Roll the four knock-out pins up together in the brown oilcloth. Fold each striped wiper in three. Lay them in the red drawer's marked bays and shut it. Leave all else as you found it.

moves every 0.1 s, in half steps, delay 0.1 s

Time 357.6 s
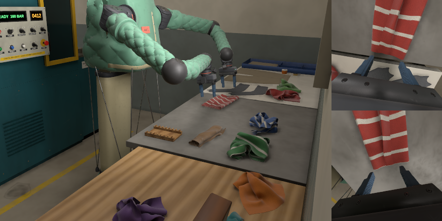C519 R567634709510599493582488444078e508572599 L608631760510599494418512556078e591543885

R498530494518500526509 L507524496519500528508
R496532495518500524500 L505526496518500526500
R494530495518500524503 L503524497515500522504
R495522497514500519500 L501518498512500517500
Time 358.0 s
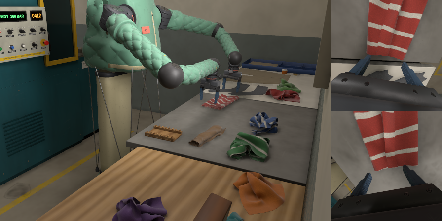C519 R567640708494600504582507444090e505575598 L610636760493600505418491556091e595545878

R496514499508500512500 L499512498508500512500
R496504501504500505500 L498504499504500507500
R498500501 L498500501502500501500
hold
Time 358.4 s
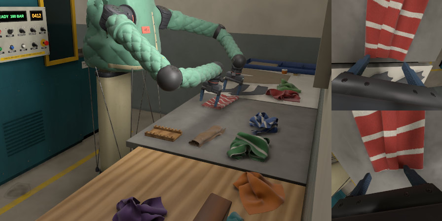C519 R567643708485598510581517444090e503579599 L611639759485598510419482556090e598548873

L498496499
hold
R496500501 L495502497
R496502501 L491506499
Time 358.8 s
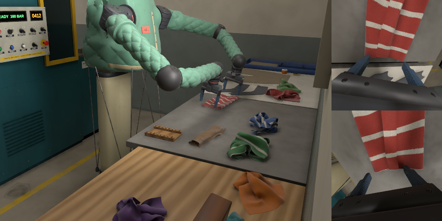C519 R567643707486598510581517444090e503579599 L611639759485598510419482556090e598548873

R494504502 L489508499
R494504502 L491508499
R495504504 L491508499
R495502504 L491506499
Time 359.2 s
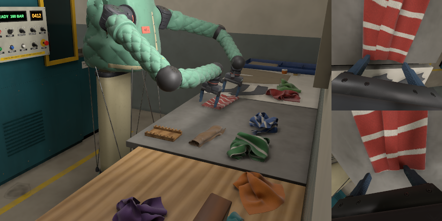C519 R566644708486598510581517444090e503579599 L609641759485598510419482556090e598549873

R493500504 L491504499
R490500503 L490502501
R490500503 L490498503
R490498503 L490498503
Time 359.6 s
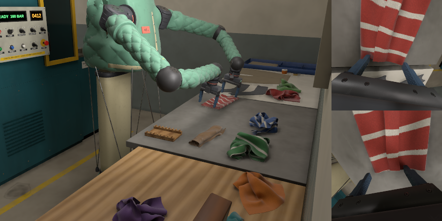C519 R565645709486599510581517444090e503580599 L608643759485598510419482556090e598549872

hold
hold
L498496501
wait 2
L498496499
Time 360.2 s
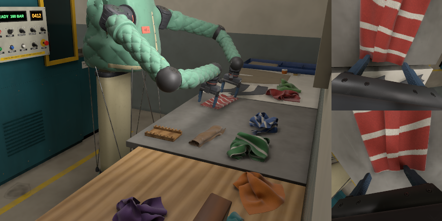C519 R564644709486599510581517444090e503580599 L607643760485598510419482556090e598549873

R498498501 L498494499
R499496502 L496492501
R497496503 L494492502
R495496504 L490494503
R491496505 L490494503
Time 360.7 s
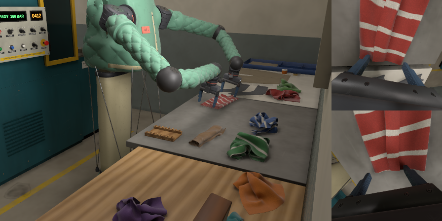C519 R564644710486599510581517444090e503580600 L607642760485598510419482556090e598549873

R491496505 L490496503
R489498504 L492496502
R489498504 L490496503
L492496502
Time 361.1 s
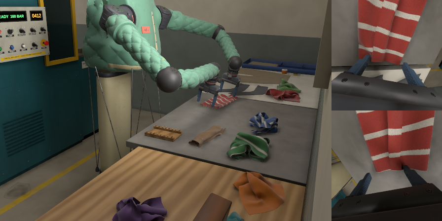C519 R563644711486598510581517444090e503581600 L605642761486598510419482556090e597549874

R496496501
hold
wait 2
R494494502501500504500 L494492502503500503500
R492488502504500505500 L492488502504500505500
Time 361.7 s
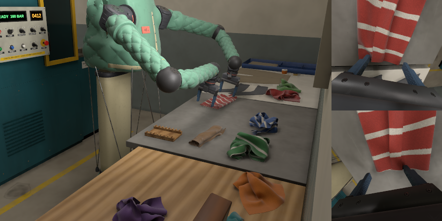C519 R562644711485598510581518444090e503581600 L604641761485598511419481556090e597549874

R492486502504500507500 L492486502504500507500
R492488502504500507500 L493486504504500507500
R492488502504500507500 L490486503504500507500
R492486502504500505500 L490486503504500505500
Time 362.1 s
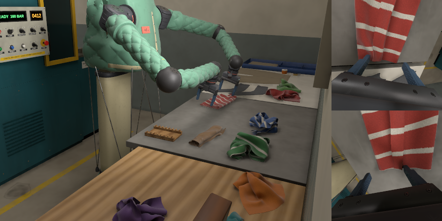C519 R561642712480597513580524445090e503581600 L603639762480597514420476555090e598548874

R492486502504500505500 L490486503504500505500e508496491
R493488504e507496502 L491488505504500505500e509494489
R494492502502500501500e507496502 L494492502e507498489
hold
